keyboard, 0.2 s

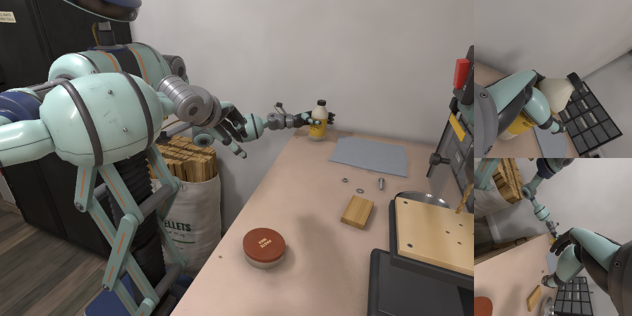R 10 288 583, 60 79 13, -3 -15 99, 56, tips 15 11 124, 24 82 125, 7 83 125, -10 40 66. L 366 429 1095, 65 -12 -75, -76 3 -65, 75, tips 15 -2 124, 21 -96 125, 4 -88 125, -13 -89 122. Camera 529, 0 49 87, 100 0 0

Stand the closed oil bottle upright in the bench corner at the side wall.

L> a1 w1 z17 thumb 0 7 0 index 0 -4 -1 middle 1 -7 0 ring 0 -7 0
